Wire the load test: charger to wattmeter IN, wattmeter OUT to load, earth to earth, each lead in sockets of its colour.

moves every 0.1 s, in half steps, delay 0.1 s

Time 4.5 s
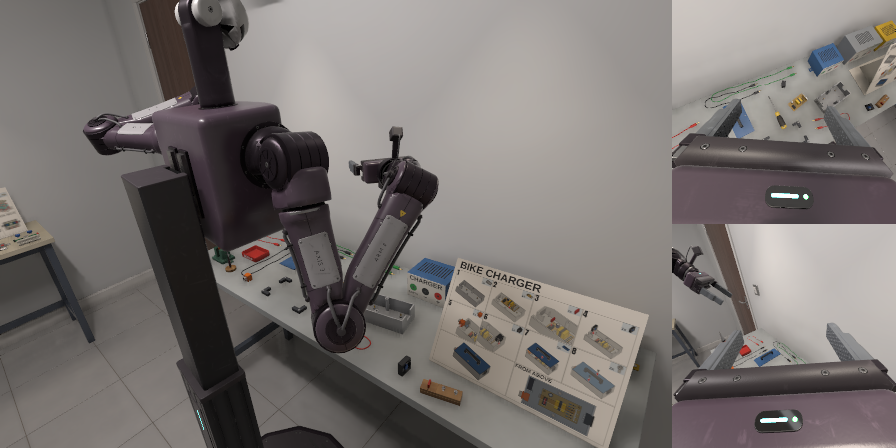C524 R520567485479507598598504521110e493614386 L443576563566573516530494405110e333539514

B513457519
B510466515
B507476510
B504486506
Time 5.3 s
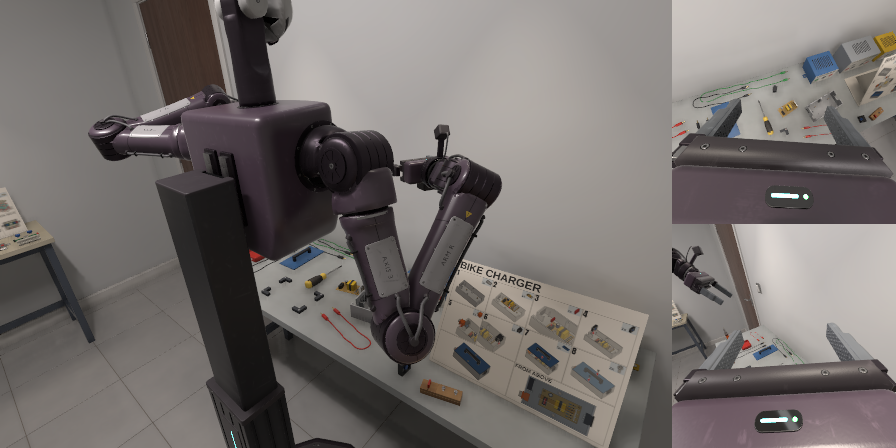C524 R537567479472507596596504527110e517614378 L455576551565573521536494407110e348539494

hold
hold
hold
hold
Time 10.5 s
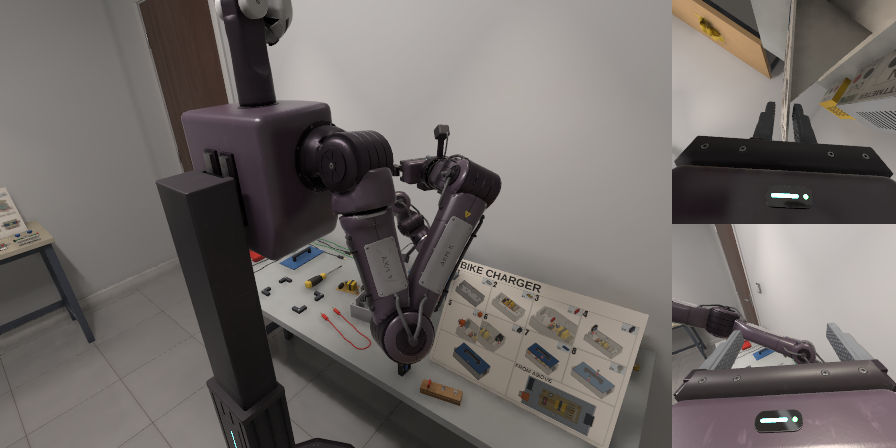C524 R537567479472507596596504527110e517614378 L571651469546544423560549563022e469586520

L498500496
hold
L496498499500500500478
hold
hold
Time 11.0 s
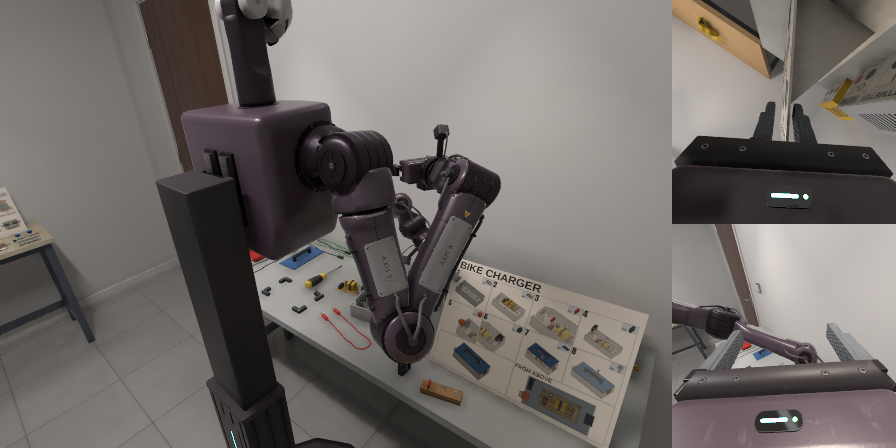C524 R537567479472507596596504527110e517614378 L572651467546544423560549564022e470586518

hold
hold
L497496500
L496496499
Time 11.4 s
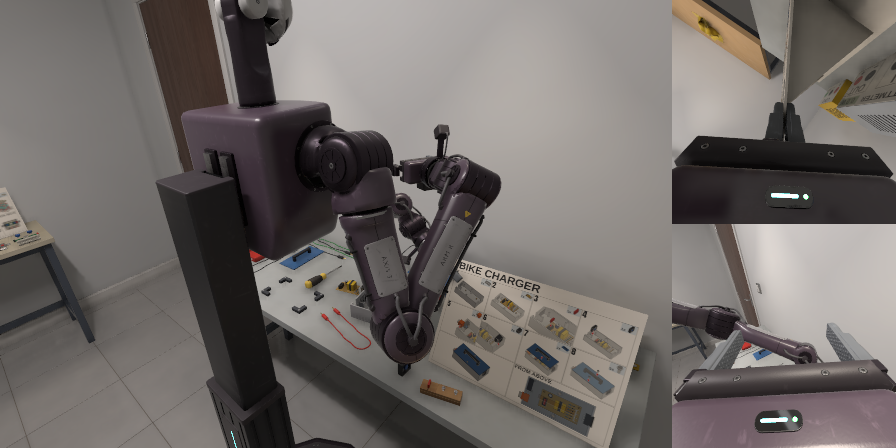C524 R537567479472507596596504527110e517614378 L572651467546544423559549564003e470586518

L489490491
L479486482
L471490472
L466494468e478510510
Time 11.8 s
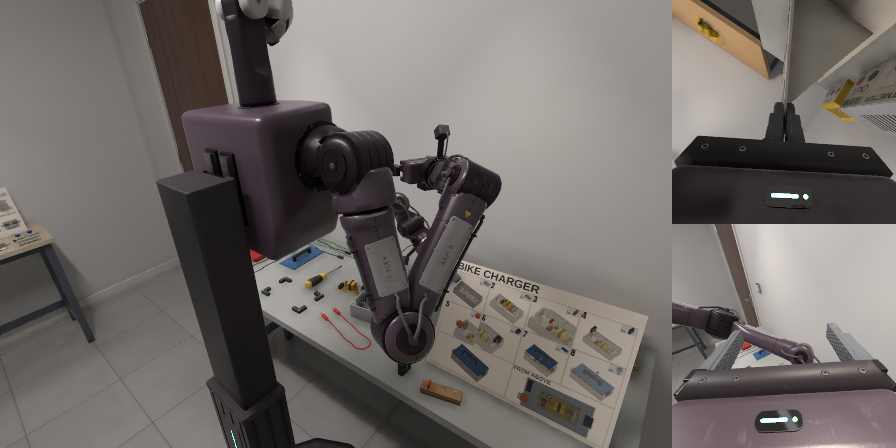C524 R537567479472507596596504527110e517614378 L569650465547545424559548565003e467588520

L473500474
L483506486497502497527
L491504492
hold
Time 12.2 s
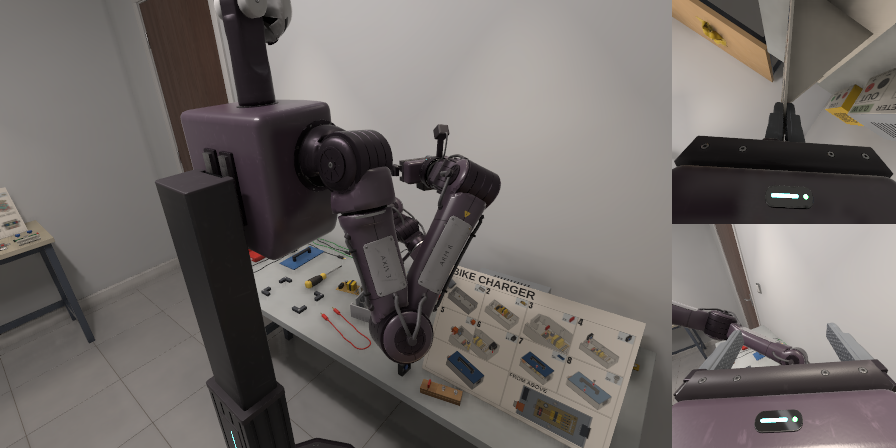C524 R537567479472507596596504527110e516614378 L565651460546545423559548564003e463590521

hold
hold
hold
L495498503
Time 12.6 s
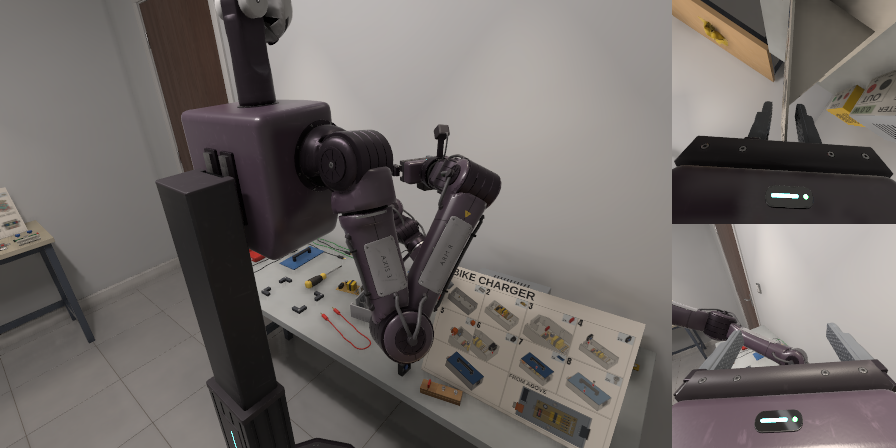C524 R537567479472507596596504527110e516614378 L565651460546544423560549564030e462590521

L486488519
L474476539
L464468557
L459464563
